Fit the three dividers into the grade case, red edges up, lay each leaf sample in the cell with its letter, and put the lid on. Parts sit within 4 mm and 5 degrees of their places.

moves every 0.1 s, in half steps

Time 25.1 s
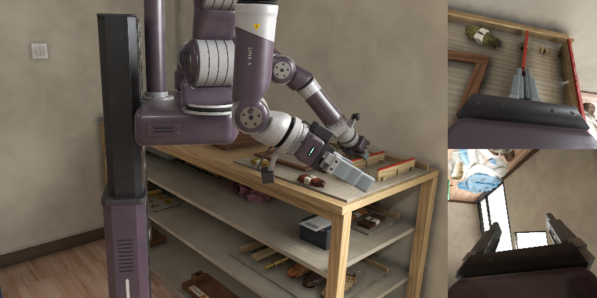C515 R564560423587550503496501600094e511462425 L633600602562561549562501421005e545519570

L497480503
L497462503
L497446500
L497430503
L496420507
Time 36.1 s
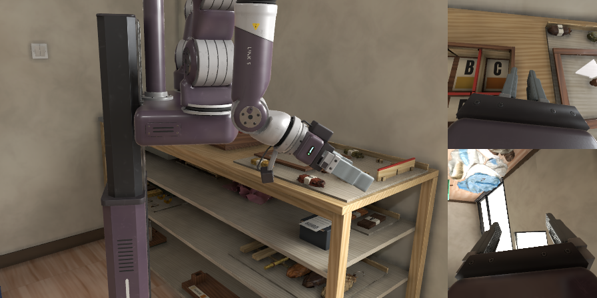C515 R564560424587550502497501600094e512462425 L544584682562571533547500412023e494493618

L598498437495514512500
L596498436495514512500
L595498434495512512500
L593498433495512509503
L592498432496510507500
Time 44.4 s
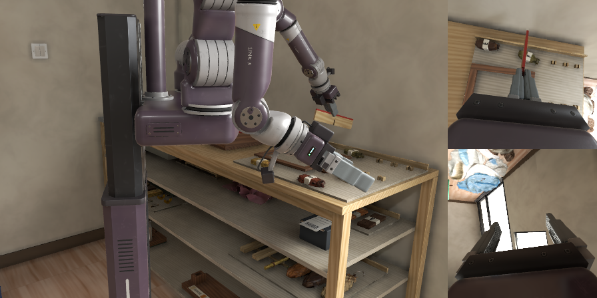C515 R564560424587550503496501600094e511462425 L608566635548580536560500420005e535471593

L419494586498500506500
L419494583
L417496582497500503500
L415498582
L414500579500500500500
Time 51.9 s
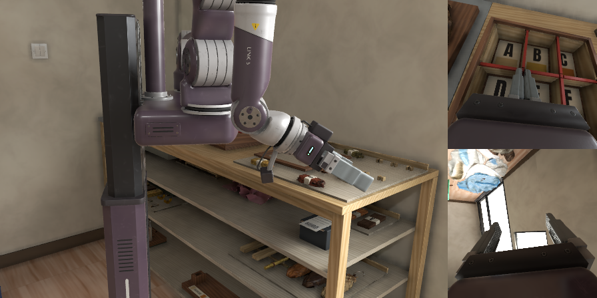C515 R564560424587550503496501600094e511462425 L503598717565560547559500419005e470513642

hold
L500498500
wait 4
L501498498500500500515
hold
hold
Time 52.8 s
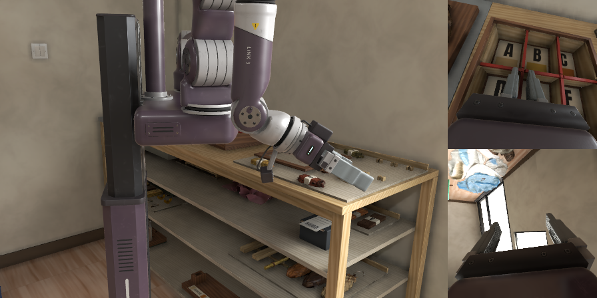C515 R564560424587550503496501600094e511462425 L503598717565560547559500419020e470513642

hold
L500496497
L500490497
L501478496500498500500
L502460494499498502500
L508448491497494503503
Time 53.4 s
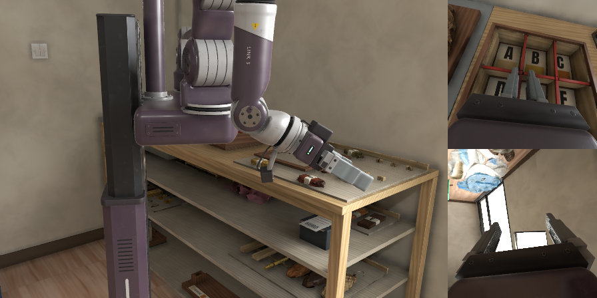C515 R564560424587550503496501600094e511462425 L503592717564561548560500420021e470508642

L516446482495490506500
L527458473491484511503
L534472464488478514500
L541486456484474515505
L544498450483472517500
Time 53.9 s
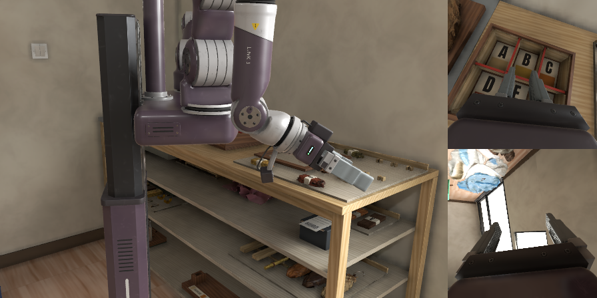C515 R564560424587550502497501600094e511462425 L511585709548571551574500432031e479490637

L545504449481470515504
L545506446481468515500
L546504445480468514504
L546506442478468513500
L543506439479468511504
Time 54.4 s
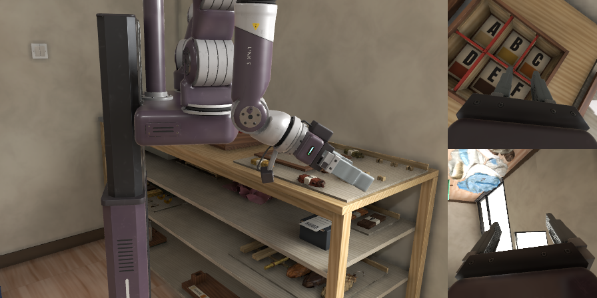C515 R564560424587550502497501600094e511462425 L522586695524585548590500456044e495482629

L543504436481466510500
L541504432481466507504
L541502426482464505500
L537504421486464504503
L533504417487462502500
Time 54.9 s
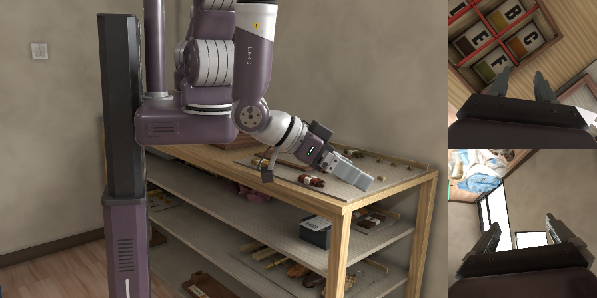C515 R564560424587550502497501600094e511462425 L532587677506592540599500486050e507479619

L528504413492462501500
L525504408494460500500
L519502405500460500503
L516502403503462500500
L510502400504462501500
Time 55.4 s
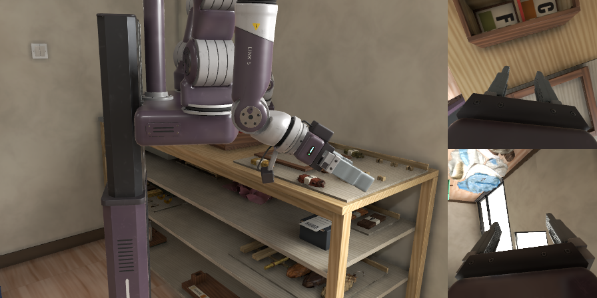C515 R564560424587550502497501600094e512462425 L538588653492592538598500520053e513479603

L506502399506462502500
L502502398510462504500
L499502398512462505500
L496502398512464505500
L496504398512464508500
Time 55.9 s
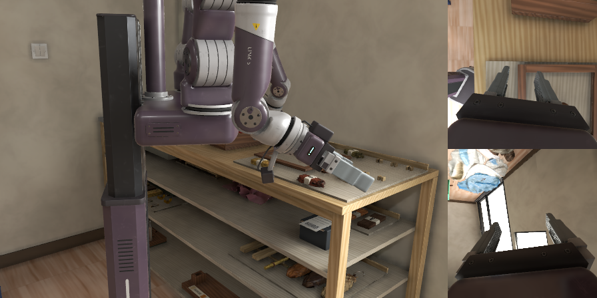C515 R564560424587550502497501600094e512462425 L538588626475587542586500551053e518480587

L495506403511464509500
L496512411509468508500
L498518426506474505500
L498524445503480505500
L496526465502486504500
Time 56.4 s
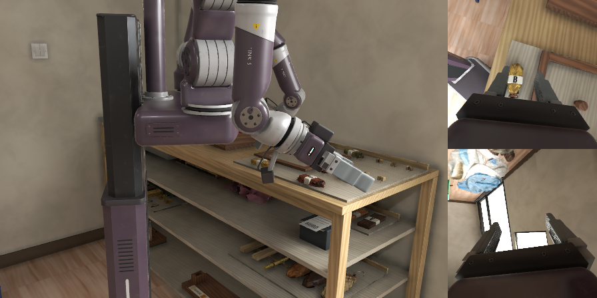C515 R564560423587550503497501600094e511462425 L537592607459581541571500570053e526485576

L498526485
L500522494
L498514499
hold
hold
L499500502
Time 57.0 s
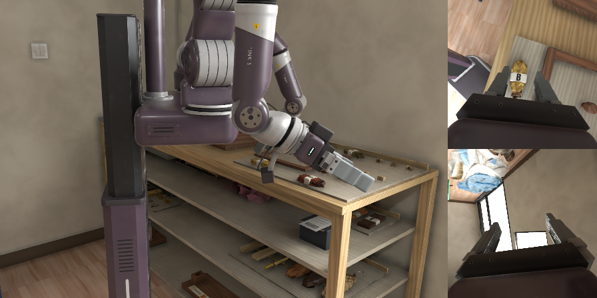C515 R564560423587550503496501600094e511462425 L537596605458581541570501571053e528489576

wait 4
L497500503
hold
L497500503
hold
hold
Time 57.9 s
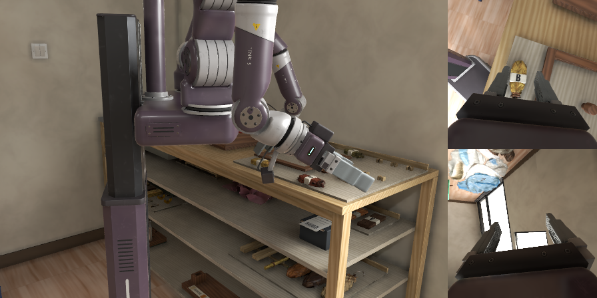C515 R564560423587550503496501600094e511462425 L537597606458581541570501571053e528489576

L497504500500498500500
L497512497
L494524495
L494534495500498500500
L495540496
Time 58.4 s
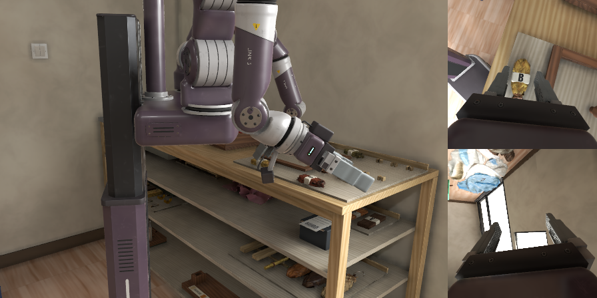C515 R564560423587550503496501600094e511462425 L536602605457581540569501572053e530493576

L498538499
L497528500
L499514502
L499504502
hold
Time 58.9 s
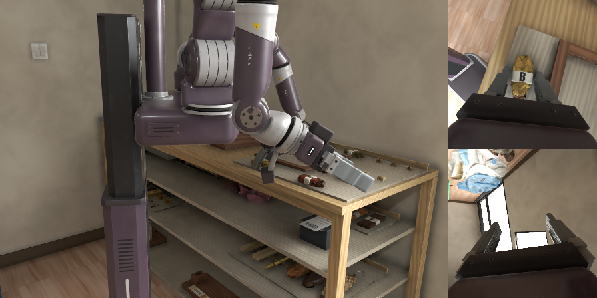C515 R564560423587550503496501600094e511462425 L536607605457581540569501572053e531498576

L497500500498500499478
hold
L499500502500500500500
hold
hold
hold
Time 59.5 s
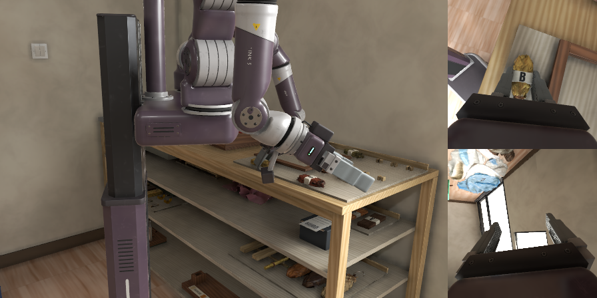C515 R564560423587550503496501600094e511462425 L536607605458581540569501572039e531498576

L499490502500500500490
L499478502
L497462500
L497446500
L499428504e471450496
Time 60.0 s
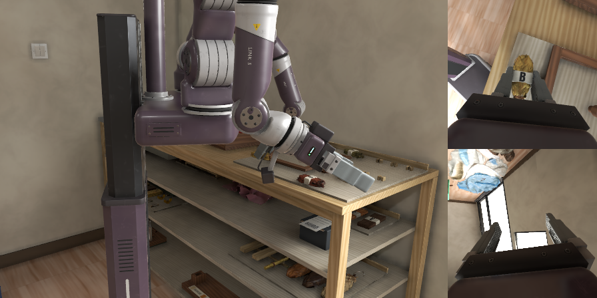C515 R564560423587550503496501600094e511462425 L536598605458582540569500572039e529492576

Re500500500 L499418510502502501500e469442499
L502422528502508501500
L504434546502514504500
L510450570505522507500
L514466590508528507500
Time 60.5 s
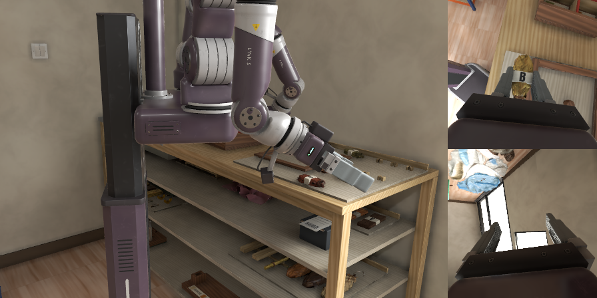C515 R564560423587550503496501600094e511462425 L538582616461580546578501563039e523480578

L518480607509534505500
L520488613510538504500
L520492616510540504500
L519494618510540504500
L518494616511540502500
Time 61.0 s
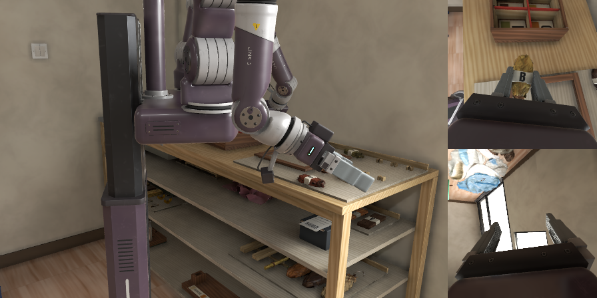C515 R564560424587550503496501600094e511462425 L543580645476575561594502535039e521481588

L517494614510540501500
L514494608508540499500
L508496606506542500500
L502496600504542498500
L498496597504540498500
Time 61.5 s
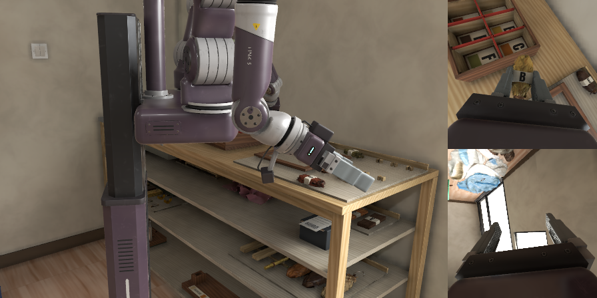C515 R564560424587550503496501600094e511462425 L546579672499572569600501500039e515485600

L493496593501540498500
L489498589500540500500
L481500582497540500500
L475502577497540500500
L471502573496540502500
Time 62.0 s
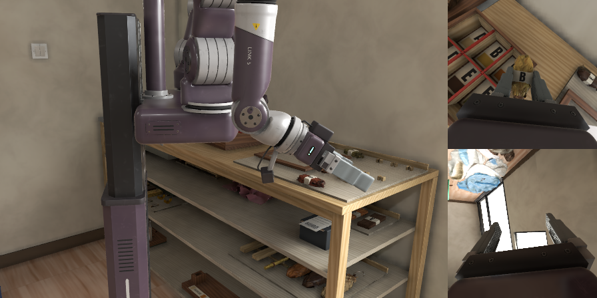C515 R564560424587550503496501600094e511462425 L542580694523574564594501466039e505489611

L468502567495540503500
L465502565493540502500
L463502563493540502500
L459502562493538505500
L459504559495538506500
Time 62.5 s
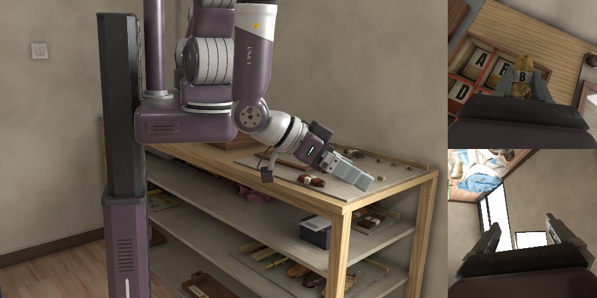C515 R564560424587550503496501600094e511462425 L533580710540578548576500435039e496494627

L458510554495536506500
L463516548495530506500
L471520536496524505500
L480524525497516503500
L488526514500510500500
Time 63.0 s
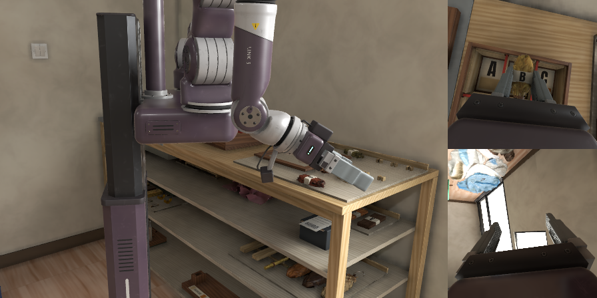C515 R564560424587550503496501600094e511462425 L526586720546582534560499420039e489507639

L496522505502504501500
L498514499
L500506497
L498502499
hold
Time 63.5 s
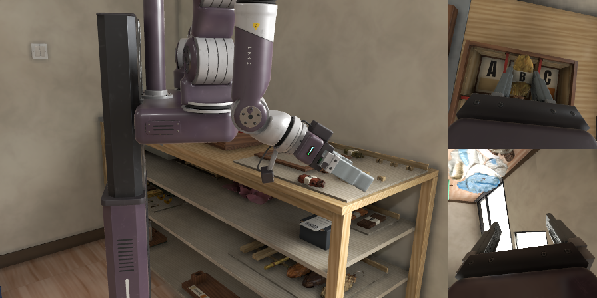C515 R564560424587550503496501600094e511462425 L525589721546582534559500419039e489511640

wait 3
L500498497
L501498496
hold
L501496496
hold
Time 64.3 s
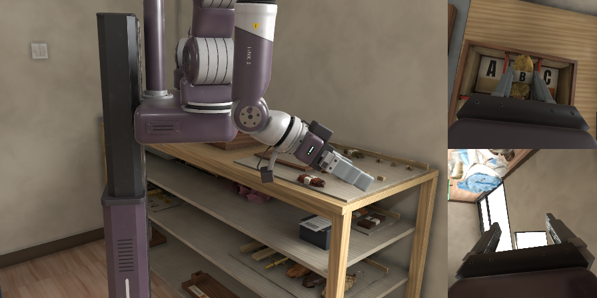C515 R564560424587550503496501600094e511462425 L525589720546582534559500419039e489511639

hold
L498504499
L500512497498500499500
L500526497
L500540497
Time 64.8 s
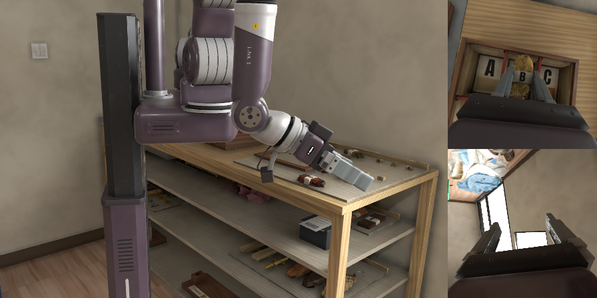C515 R564560424587550503496501600094e511462425 L525592720547582533559499419039e489513640

L498548499
L498552499
L498546499
L500534497
L500518497
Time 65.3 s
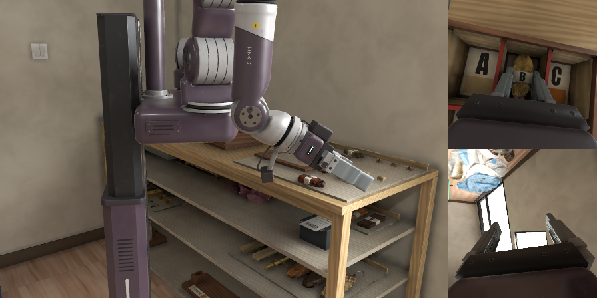C515 R564560424587550503496501600094e511462425 L525604720547582533559499419039e489524640

L500508500
L498502499
hold
hold
hold
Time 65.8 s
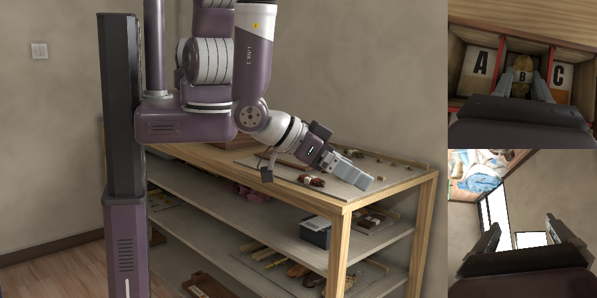C515 R564560424587550503496501600094e511462425 L525605720547582534559499419039e489526640

L501498498500500500510
L501498498500500500509
hold
hold
L500494497
L500484497
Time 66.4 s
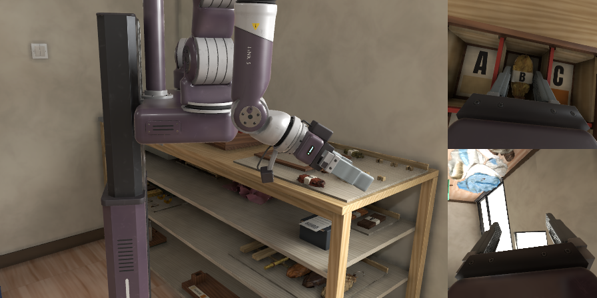C515 R564560424587550503496501600094e511462425 L525605720547582533559499419048e489526640

L500468497
L500450497
L504438493
L510428485
L522432474
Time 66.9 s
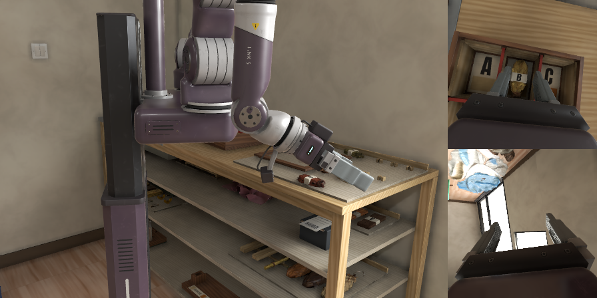C515 R564560424587550502497501600094e511462425 L526593719547582534559500419048e489512639

L537444458
L550464440499502502500
L563480425
L571494416498504499500
L575500411e536476449
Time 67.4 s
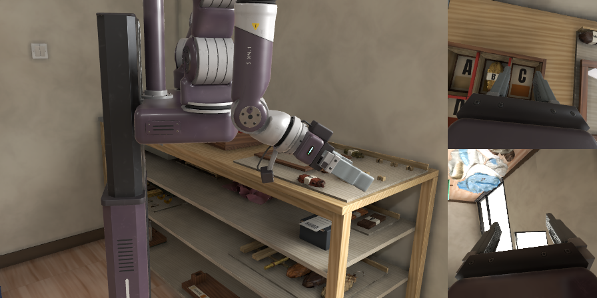C515 R564560424587550502497501600094e512462425 L540585703547582534558500419048e497497630

L576502410500502500503
L576502410499502502500
L576502410
L575502411
L575502411
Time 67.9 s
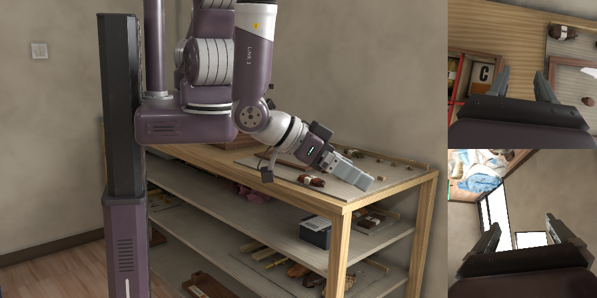C515 R564560424587550502497501600094e511462425 L559586681547582533558500418051e507491617

L575502411500502500500
L574502410
L571502410498504499500
L568502408
L566500406
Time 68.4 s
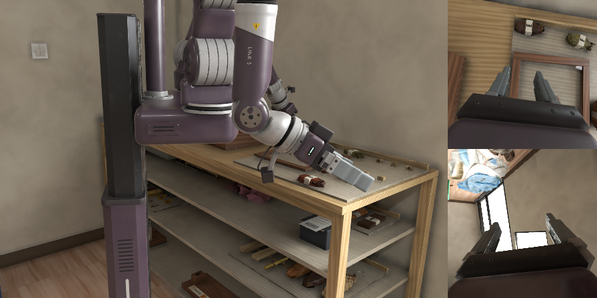C515 R564560424587550502497501600094e511462425 L578587658547582532556500417051e517489605

L565502405500502500503
L562502405
L557502401
L552502399498502499500
L546502396
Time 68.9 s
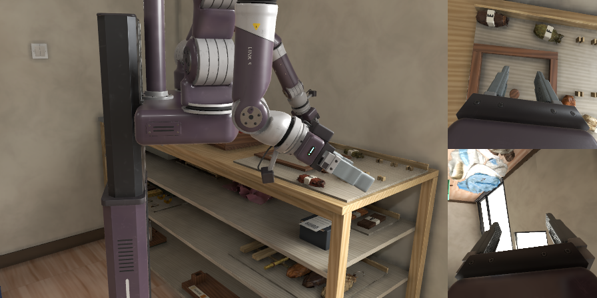C515 R564560424587550503497501600094e511462425 L594588632547582532556501417054e527488592

L537500394
L530500390500502500500
L521502388
L514506393
L508510403498502499500
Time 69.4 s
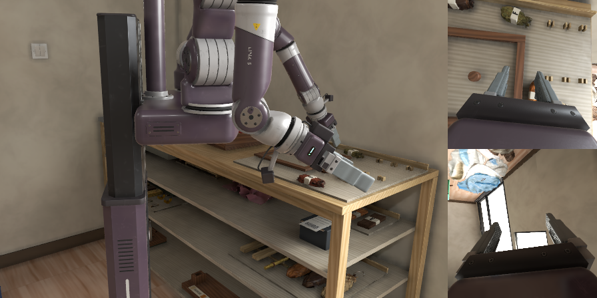C515 R564560423587550503497501600094e511462425 L602588604547582532555501417054e532486577

L505518422
L503522442
L501526466499502502500
L499526483
L500518494
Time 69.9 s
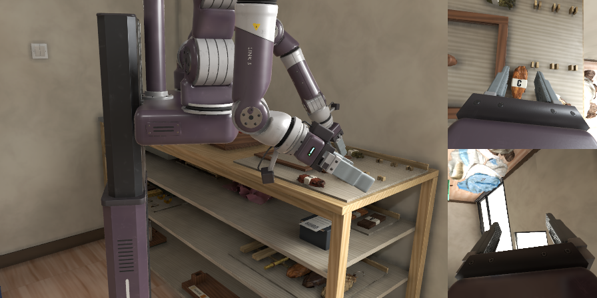C515 R564560423587550503496501600094e511462425 L603594591547582531554501416054e535491570

L497512500
hold
hold
L499498502
hold
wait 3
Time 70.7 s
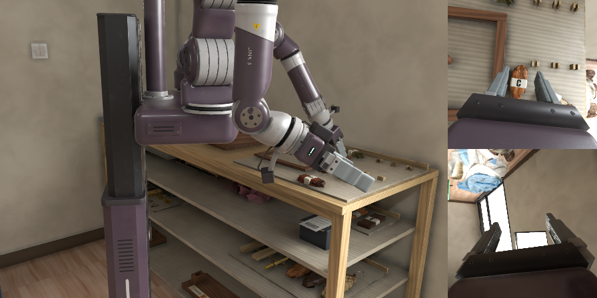C515 R564560423587550503496501600094e511462425 L603596590547583531554501416054e535493570

L496498505
hold
hold
hold
L499506502
L499514502
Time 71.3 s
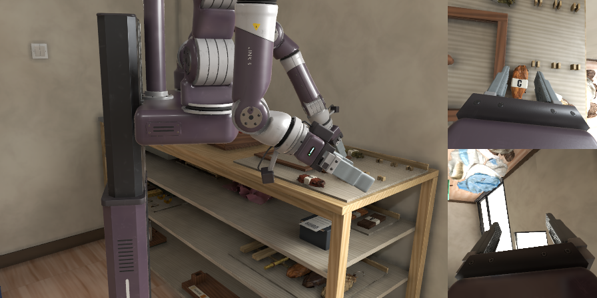C515 R564560423587550503496501600094e511462425 L603597591547583531554501416054e535493570

L497528503
L499536504
L499540504
L500536503
L499526502
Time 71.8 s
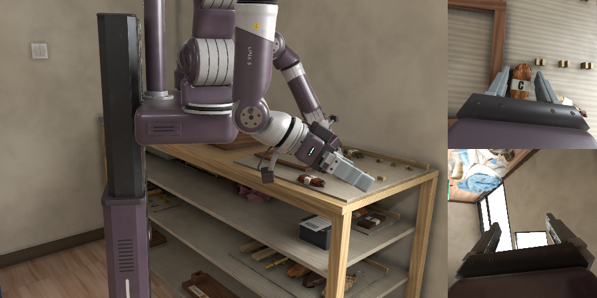C515 R564560423587550503496501600094e511462425 L603606592547583531554501416054e536501571

L497514503
L497504503
hold
hold
L497498500498498499477
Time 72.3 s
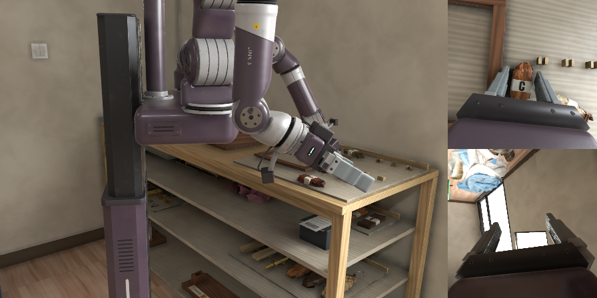C515 R564560423587550503496501600094e511462425 L603608592547583531554501416054e536504571

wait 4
L499498502
hold
hold
L497490500
L497480500
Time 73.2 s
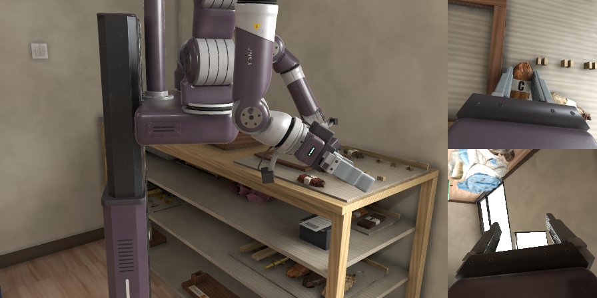C515 R564560423587550503496501600094e511462425 L603607592547582531555500416039e535503571

L499464502
L499448502
L496432505
L495422509
L487422521502496501500
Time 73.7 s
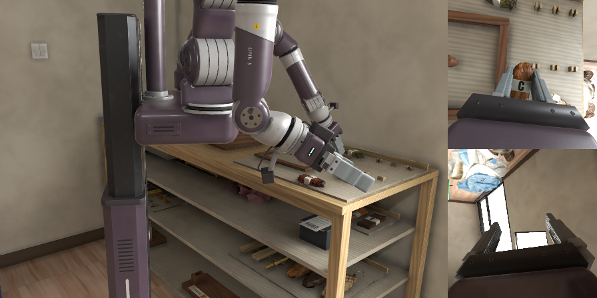C515 R564560423587550503496501600094e511462425 L602591592548582531555500416039e533490571

L480432535502492501500
L470450556500486500500
L462466573500482500500
L452480588500480500500
L447490597500478500500
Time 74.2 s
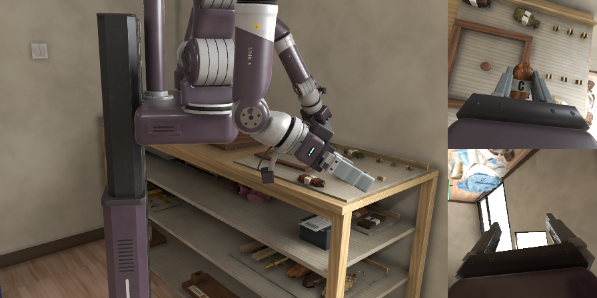C515 R564560423587550503496501600094e511462425 L593581609543582537565500424039e528479577

L443498602500478500500
L444498603502478501500
L443498602502480501500
L443498602503482500500
L444498600501486498500
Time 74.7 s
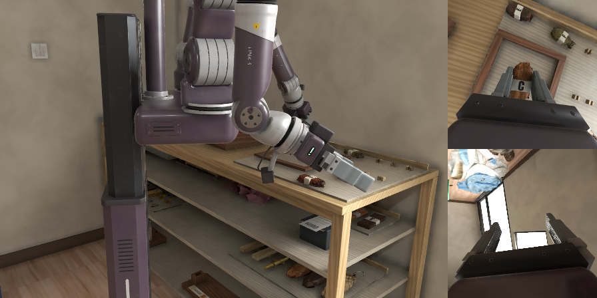C515 R564560424587550503496501600094e511462425 L579581635536582544577500436039e521479588

L444500600500490500500
L444498600502494501500
L444498600
L445498599501500498500
L445500599501504498500
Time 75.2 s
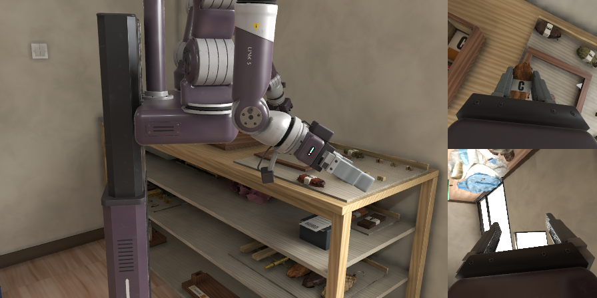C515 R564560424587550503496501600094e511462425 L566582660536582545579499438039e514481601

L447498597502510501500
L447498597502512501500
L448498596500514500500
L448498596501516498500
L447498594501518498500e463528561
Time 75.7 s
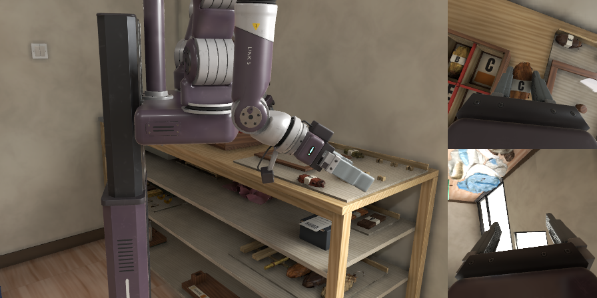C515 R564560424587550503496501600094e511462425 L552582685541582540570499429039e506485616

L448500593503520500500e463532561
L453504584502518501500e471536557
Re502500501 L461510572500514500500e473544549
L471516554500510500500
L480520538501508498500
